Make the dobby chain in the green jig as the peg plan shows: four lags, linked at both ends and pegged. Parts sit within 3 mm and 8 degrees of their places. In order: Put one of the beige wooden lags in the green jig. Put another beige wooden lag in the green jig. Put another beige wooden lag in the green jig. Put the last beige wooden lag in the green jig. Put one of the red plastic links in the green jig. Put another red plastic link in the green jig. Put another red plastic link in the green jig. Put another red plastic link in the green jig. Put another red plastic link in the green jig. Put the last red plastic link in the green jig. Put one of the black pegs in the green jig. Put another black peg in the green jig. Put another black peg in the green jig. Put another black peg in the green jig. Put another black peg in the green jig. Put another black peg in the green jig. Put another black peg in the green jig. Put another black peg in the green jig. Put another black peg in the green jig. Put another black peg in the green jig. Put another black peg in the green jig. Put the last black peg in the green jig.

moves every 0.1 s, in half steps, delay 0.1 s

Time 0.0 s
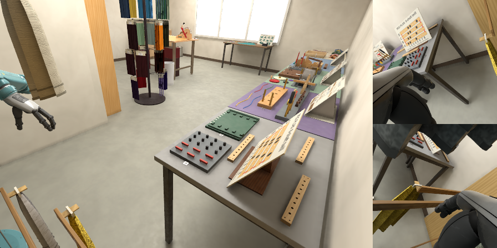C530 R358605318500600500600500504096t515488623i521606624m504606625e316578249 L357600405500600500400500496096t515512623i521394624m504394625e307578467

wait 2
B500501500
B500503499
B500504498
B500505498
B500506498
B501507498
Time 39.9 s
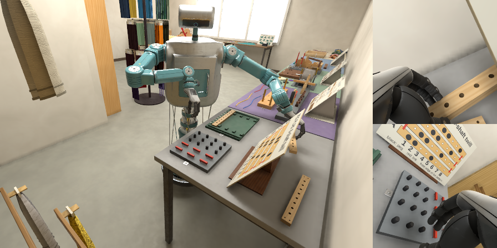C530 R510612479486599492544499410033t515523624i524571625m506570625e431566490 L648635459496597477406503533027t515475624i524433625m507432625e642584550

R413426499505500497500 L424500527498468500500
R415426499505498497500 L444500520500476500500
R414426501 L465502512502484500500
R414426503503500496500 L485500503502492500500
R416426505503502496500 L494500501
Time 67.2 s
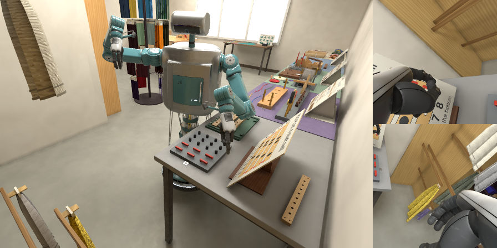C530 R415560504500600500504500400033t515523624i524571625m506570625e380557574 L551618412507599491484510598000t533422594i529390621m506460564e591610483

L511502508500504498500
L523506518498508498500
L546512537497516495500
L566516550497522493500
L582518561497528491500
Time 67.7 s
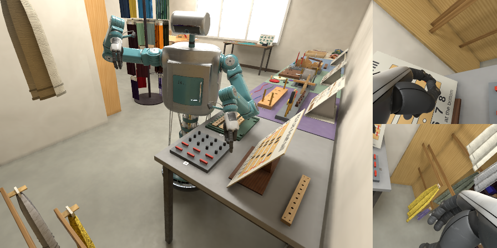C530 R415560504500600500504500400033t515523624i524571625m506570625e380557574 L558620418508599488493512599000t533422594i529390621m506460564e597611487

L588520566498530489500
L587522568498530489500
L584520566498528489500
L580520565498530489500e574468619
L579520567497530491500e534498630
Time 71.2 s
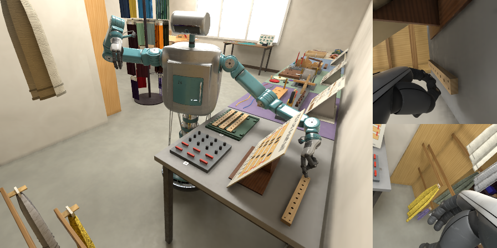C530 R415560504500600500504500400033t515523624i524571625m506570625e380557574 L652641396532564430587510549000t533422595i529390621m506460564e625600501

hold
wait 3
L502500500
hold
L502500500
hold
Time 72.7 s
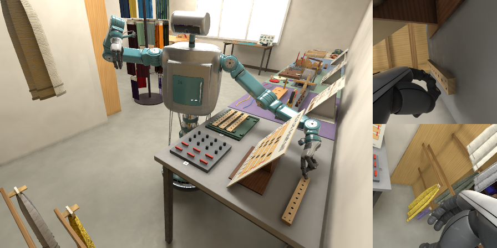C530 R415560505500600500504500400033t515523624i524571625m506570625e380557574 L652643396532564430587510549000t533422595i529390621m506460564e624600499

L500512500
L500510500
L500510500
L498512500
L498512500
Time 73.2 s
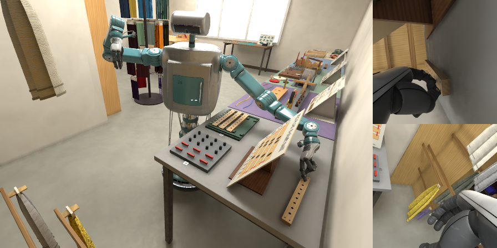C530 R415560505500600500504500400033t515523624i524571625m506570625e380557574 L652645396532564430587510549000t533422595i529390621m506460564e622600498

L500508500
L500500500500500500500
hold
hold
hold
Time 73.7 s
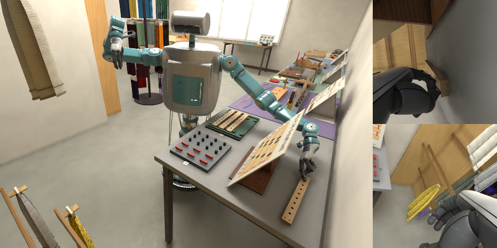C530 R415560505500600500504500400033t515523624i524571625m506570625e380557574 L651646396532564430587511549000t533422595i528390621m506460564e622600498

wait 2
L502500500500500498500i501501501
L505502505
L510506512
L520508522i501501500
L529508532i501502500
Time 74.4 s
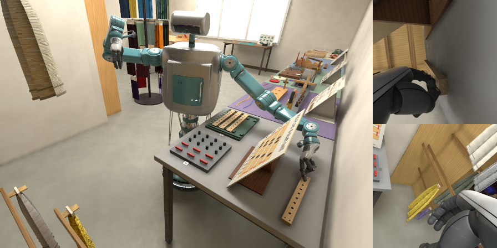C530 R415560505500600500504500400033t515523624i524571625m506570625e380557574 L653646398532563430587510549000t533422595i528389621m506460564e622601498

L538508539502500498500i502502500
L541508544i502503501
L540508548504496499500i502504502
L538508549506492501500
L536508551508486503500i503506502
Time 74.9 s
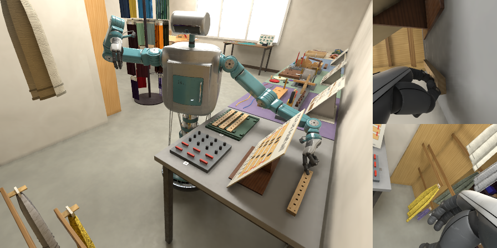C530 R415560505500600500504500400033t515523624i524571625m506570625e380557574 L663647408533564431586510550000t533422595i528387620m506460564e627601505

L533508553511478504500
L531506552513474506500
L529506552515474507500i504506502
L529508552515472507500i504506502
L531508554515472507500i503507502
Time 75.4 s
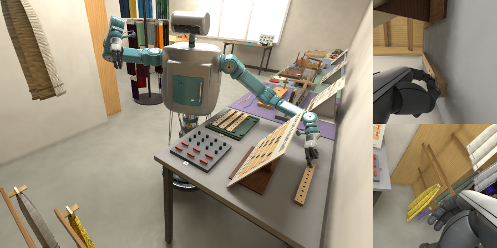C530 R415560505500600500504500400033t515523624i524571625m506570625e380557574 L672647424542574447571510570000t533422595i528389621m506460564e633601523

L531508554515472507500
L531508554515472507500i503507503
L531510554515472509500
L531510554515472509500
L527510556515472507500
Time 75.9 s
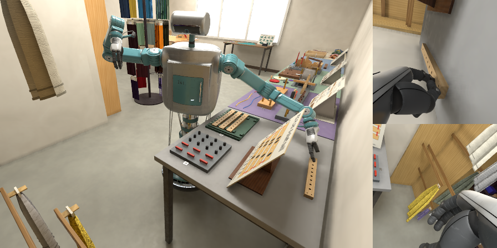C530 R415560505500600500504500400033t515523624i524571625m506570625e380557574 L679647436545581464553508585000t533422595i529388621m506460564e636598532

L522510557513470506500i503509503
L512510559511468508500
L505510562508468510500i502509503
L501510563508466510500
L497510564507466507500i501509502
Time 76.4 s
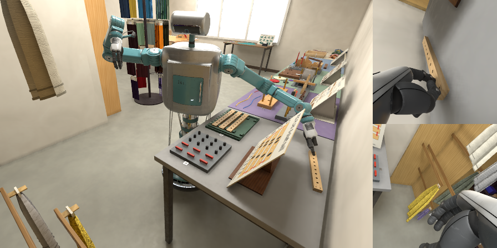C530 R415560505500600500504500400033t515523624i524571625m506570625e380557574 L682646451545587481527507596000t533422595i530389621m506460564e638594544

L497510564507466507500i501507502
L497510564506466509500i501508502
L497508564506466509500i501507502
L497508564506466509500
L497508564506464509500
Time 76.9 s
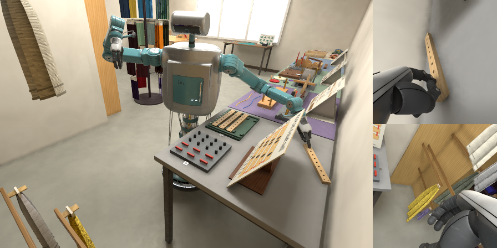C530 R415560505500600500504500400033t515523624i524571625m506570625e380557574 L680646468541591496496507600000t533422595i530391621m506460564e632598558

L497510564506464511500
L497510564506466511500i500506502
L497508564506466511500i500506502
L495508560506468509500
L496508556506470509500i499506502
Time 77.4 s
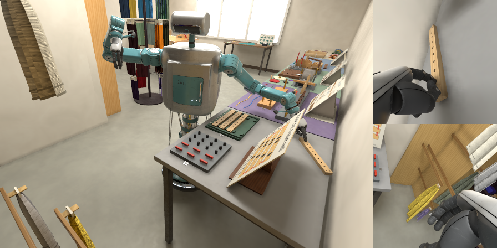C530 R415560505500600500504500400033t515523624i524571625m506570625e380557574 L679646485531595508464504593000t533422595i530391621m506460564e624603568

L498508544506476509500
L501508531507484507500
L499508516506492503500
L500510510
hold
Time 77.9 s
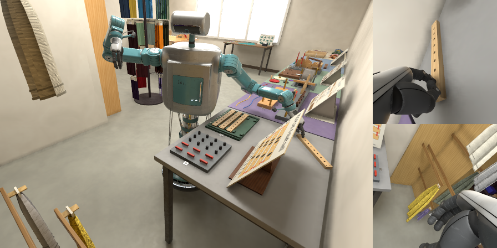C530 R415560505500600500504500400033t515523624i524571625m506570625e380557574 L678646492527595512453502588000t533422595i529390621m506460564e621604571

L501510504506498503500i499506502
hold
Li499506502
L502500500500500500500
L502484502504498503500
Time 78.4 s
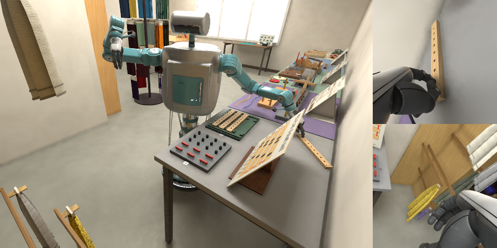C530 R415560505500600500504500400033t515523624i524571625m506570625e380557574 L678646492527596513453501588000t533422595i529391621m506460564e621604571

L500466502508496503500
L500450500i500498500
L500446502i501495499
L500462500i501495498
L500484500
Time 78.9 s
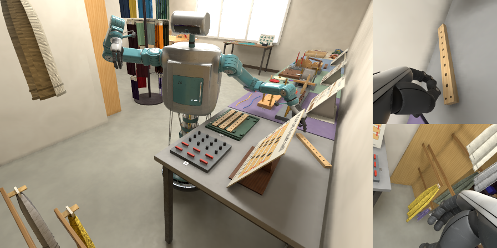C530 R415560505500600500504500400033t515523624i524571625m506570625e380557574 L678635492525595516451499587000t533422595i529392622m506460564e625600570

L500498500502498500500
L500500500
hold
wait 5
Lt500501501
Lt499512512i499501501m500501508
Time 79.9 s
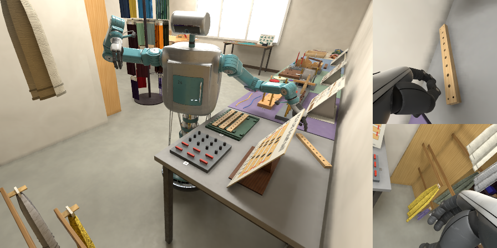C530 R415560505500600500504500400033t515523624i524571625m506570625e380557574 L678635492525595517451498587000t533422595i529390621m506460564e625599570

Lt495540529i497502502m499495533
Lt489568530i495505504m500469555
Lt487569518i496504503m501435550
Lt487554501i498502501m502439527
Lt492530495m501464505
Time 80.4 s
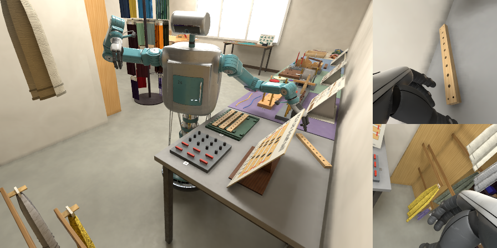C530 R415560505500600500504500400033t515523624i524571625m506570625e380557574 L678635492525595517451498587070t521491628i524394624m506418625e625600570

Lm500487499
hold
hold
hold
hold
L499500494498496502500t500494502i499500500m500501500
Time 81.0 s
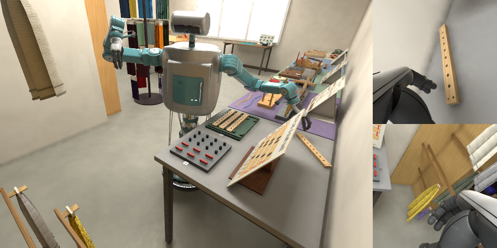C530 R415560505500600500504500400033t515523624i524571625m506570625e380557574 L678635492525595517451498587096t515512623i524398625m506394626e625600570

L500500486495492503500t500487502i500505500m500507500
L504500476493484505500t500484501i500510500m500511500
L506500467489476506500m500511500
L505502458486472508500t500492499m500511499
L506502454486468508500t500490500i500506499m500512500
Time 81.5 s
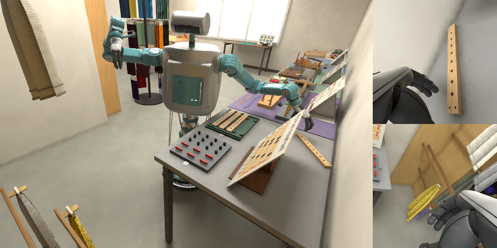C530 R415560505500600500504500400033t515523624i524571625m506570625e380557574 L679635485518598512437502578072t515495624i524408626m506407625e626603563

L506502454484466509500t500493500i500510500m500512500
L506500452484468509500t500494500i500511500m500512500
L506500454484468507500t500496500i500510500m500505500
L506502454484466507500i500504500m500505500
L506502454484466509500t500497500i500504500
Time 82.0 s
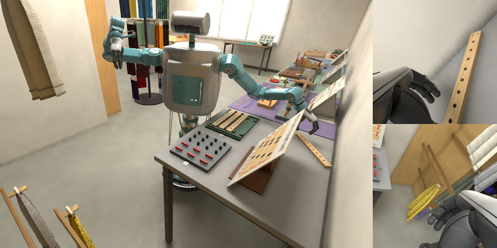C530 R415560505500600500504500400033t515523624i524571625m506570625e380557574 L680635472507600502416505554049t516486624i524422626m506421625e627608549

L506500452486468510500t499500500i500501500m500501500
L506502454486468510500t500494499i500505499m500503499
L504502454484466507500t500499500i500501500m500501500
L504502454484466507500t500493499i500504499m500504499
L506502454484468507500t500501500i500498500m500499500
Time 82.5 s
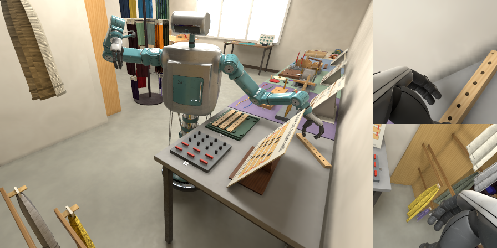C530 R415560505500600500504500400033t515523624i524571625m506570625e380557574 L681636459500599489403502525041t515482624i524425625m506425625e627610534

L505502458486470508500
L502502464488474508500m500498501
L503500474491480504500e501494474
L501500484493488503500
L501500492
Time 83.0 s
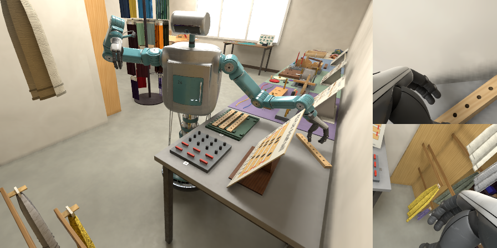C530 R415560505500600500504500400033t515523624i524571625m506570625e380557574 L682636451497598479400498504044t515483624i524423625m506424625e627609525

hold
hold
hold
L499522504500498498500
L497542508501498496500
L497548506501498496500
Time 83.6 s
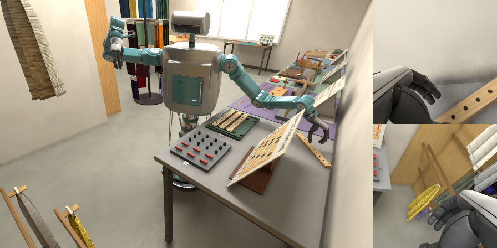C530 R415560505500600500504500400033t515523624i524571625m506570625e380557574 L682639451498598478400499503044t515483624i524423625m506424626e625611526

L500542502
L500534502
L500524502
L500514500
hold
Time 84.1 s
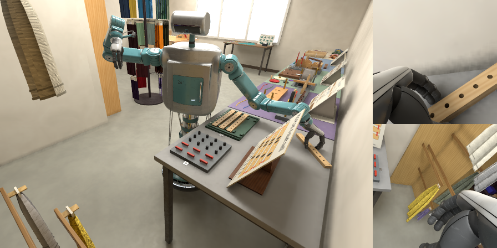C530 R415560505500600500504500400033t515523624i524571625m506570625e380557574 L682648452500598479400500502044t515483624i524423625m506424626e623614527

hold
Lt500497500i500502500m500503500
Lt500495500i500504500m500505500
Li500504500m500505500
Lt500496500i500504500m500505500
Lt500497500i500504500m500505500
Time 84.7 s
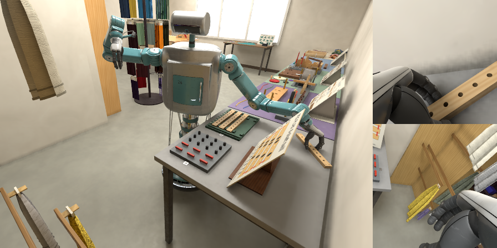C530 R415560505500600500504500400033t515523624i524571625m506570625e380557574 L682648451500598479400500502034t515478624i524428625m506429625e623614527

Lt500497500i500504500m500505500
Lt500497500i500504500m500505500
Lt500501500i500504500m500500499
Li500504500m500499499
Lt500497500i500501500m500503499
Lt501489498i500502499m500506499
Lt501483496i499505498m500509498
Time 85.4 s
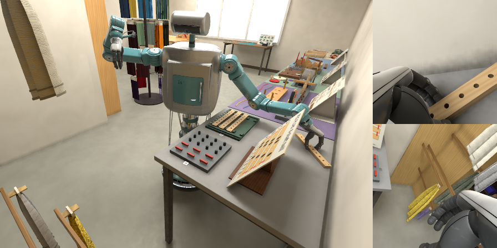C530 R415560505500600500504500400033t515523624i524571625m506570625e380557574 L682648451500598479400500502029t515477624i524433625m506433625e623614527

L500498500t501482495i499507498
L500488500t501483496m500509497
L500474500
L500452500
L500438500
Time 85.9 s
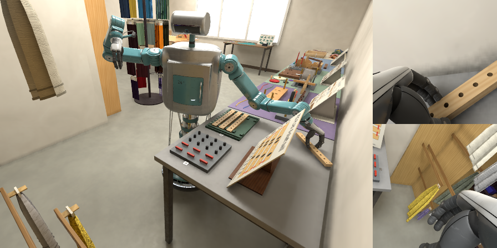C530 R415560505500600500504500400033t515523624i524571625m506570625e380557574 L682643451499598479400500502027t516475624i524433625m507433625e624613526

L502444500
L500464500
L500482498
hold
L500498500
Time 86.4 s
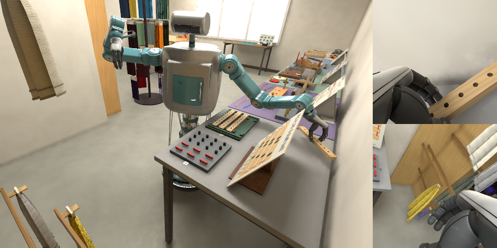C530 R415560505500600500504500400033t515523624i524571625m506570625e380557574 L682634451500598478400500502027t516475624i524433625m507433625e626610525

hold
L500498502
L497494508
L491486515500502500500
L485470528502506500500e506498525
L477454540504506499500e508496534
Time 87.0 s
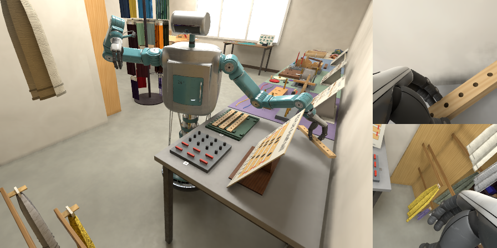C530 R415560504500600500504500400033t515523624i524571625m506570625e380557574 L681633453499598479400500503027t516475624i524433625m507433625e626611527

L470442554506508499500
L465436559506510501500
L464432563506510501500
L464430565506510501500
L464430565506510501500m499510496
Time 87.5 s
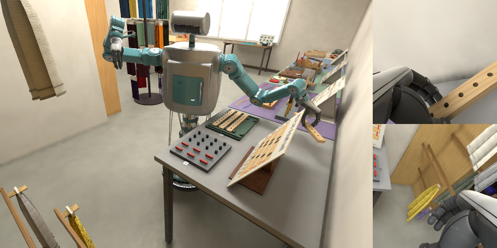C530 R415560505500600500504500400033t515523624i524571625m506570625e380557574 L673618467499598482401501511027t516475624i524433625m507433625e627610536

L462432562506510501500e512486523
L468440555506508501500e524468539
L473448548506508501500e534444559
L482462535506506501500e531446554
L488476520e520462534
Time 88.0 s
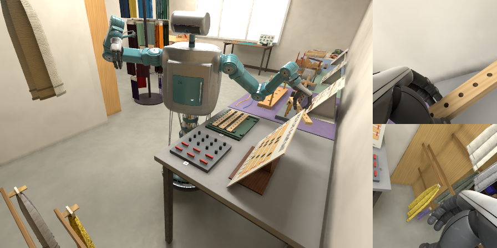C530 R415560504500600500504500400033t515523624i524571625m506570625e380557574 L664601482498599487402500519027t516475624i524433625m506434625e632603546

L495488507e509482516
hold
hold
L500500500
hold
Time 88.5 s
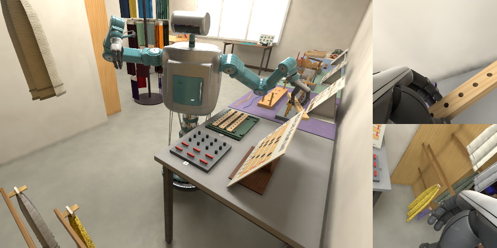C530 R415560505500600500504500400033t515523624i524571625m506570625e380557574 L663598485497599488402500520027t516475624i524433625m506434625e634598551

B502496506
B504489516
B507481528
B511474539
B514468550
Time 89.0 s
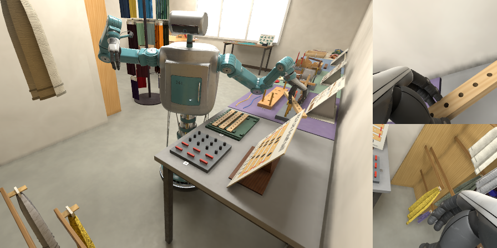C530 R413560498500600500510500400033t515523624i524571625m506570625e375557567 L661598494498599488401499514027t516475624i524433625m506434625e630598555

B516462558
B518457565
B521454570
B522452574
B523451576
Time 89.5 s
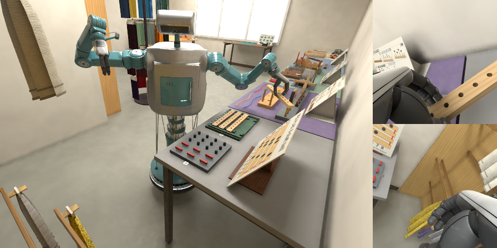C530 R409560469500600500533500406033t515523624i524571625m506570625e356557530 L651598525501599488401499490027t516475624i524433625m506434625e608598576

B522451577
B522452575
B521454571
B519457566
B517461560
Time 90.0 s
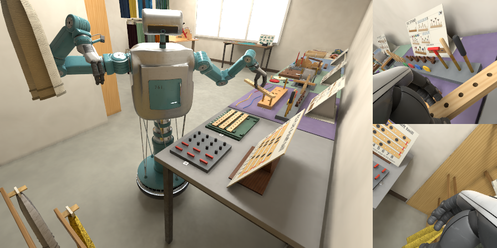C530 R413560436500600500559500419033t515523624i524571625m506570625e346557478 L630598557504599489407499462027t516475624i524433625m506434625e573598595

B514467552
B511473542
B508480531
B505487520
B502494508
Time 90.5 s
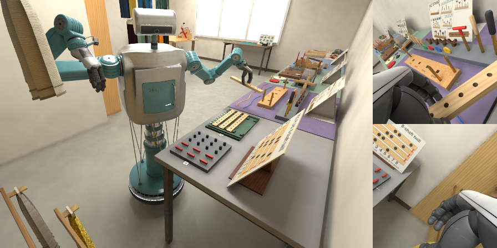C530 R420560417500600500572500430033t515523624i524571625m506570625e347557443 L613598574506599490415500447027t516475624i524433625m506434625e548598601

hold
hold
hold
hold
L494498489500504500500e499494504
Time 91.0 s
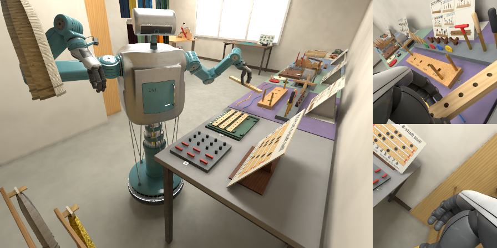C530 R421560417500600500572500430033t515523624i524571625m506570625e347557443 L613598574506599490415499447027t516475624i524433625m506434625e547598601

L487496473500508498500e498482512
L475492449503514496500e498468524
L466490429503522496500e503452527
L461492414502526498500e509444528
L461498410502530498500e520448514
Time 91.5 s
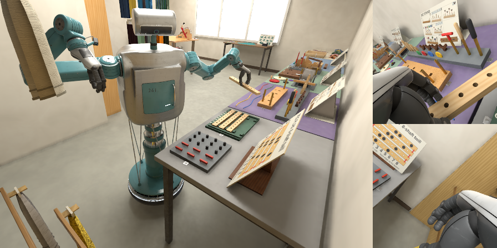C530 R421560417500600500572500430033t515523624i524571625m506570625e347557443 L606597559507599491408503460027t516475624i524433625m506434625e548589607

L471512414500534498500e520470500
L484526420498536500500e515492495
L494536430496538501500
L501544437495538503500e504514491
L507548438495538503500
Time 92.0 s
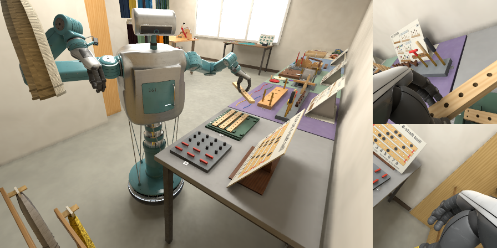C530 R420560417500600500572500430033t515523624i524571625m506570625e347557443 L601604539503599489400502492027t516475624i524433625m506434625e551586606

L509548437496540501500
L507548438496540501500
L507548438494538501500
L509548439494538501500
L509548439496540501500
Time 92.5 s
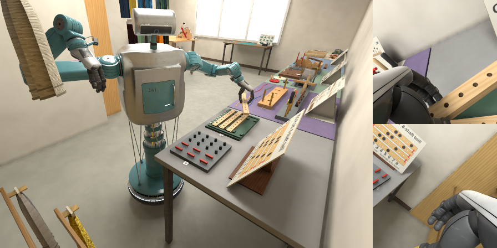C530 R420560417500600500572500430033t515523624i524571625m506570625e347557443 L603616524497599485403501524027t516475624i524433625m506434625e554587604

L509548437496540501500
L509548439494538501500
L508544443494534501500e535482476
L507540450496530499500e534478478
L504544464498522500500
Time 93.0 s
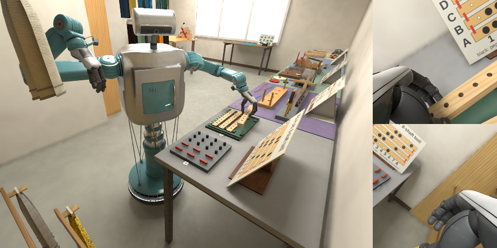C530 R421560417500600500572500430033t515523624i524571625m506570625e347557443 L604629508490598484416500555027t516475624i524433625m506434625e562584598

L504546478498514500500
L504542491498508500500
L501532496
L500518500
hold
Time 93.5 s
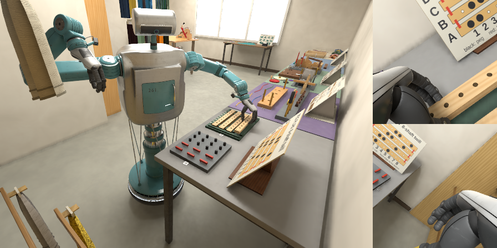C530 R421560417500600500572500430033t515523624i524571625m506570625e347557442 L604640504488598484422501563027t516475624i524433625m506434625e566582595

hold
hold
L500502500t500484496i500506499m499511496
L500506500498500500500
L502510502498500502500
L502512502
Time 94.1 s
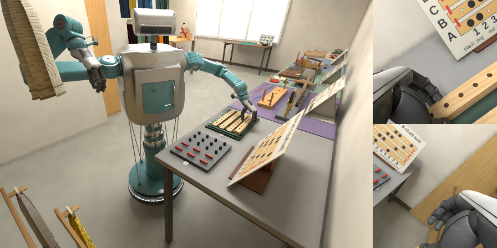C530 R421560417500600500572500430033t515523624i524571625m506570625e347557442 L604640504488598484422501563027t516475624i524433625m506434625e566582595

L500512500
L500510500500502500500
L500510500
L500512500
L500512500
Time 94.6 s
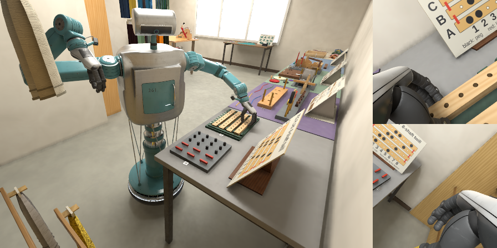C530 R420560417500600500572500430033t515523624i524571625m506570625e347557442 L604644504487598483423501563027t515475624i524433625m506434625e566583594

L500510500
hold
L502500500
hold
hold
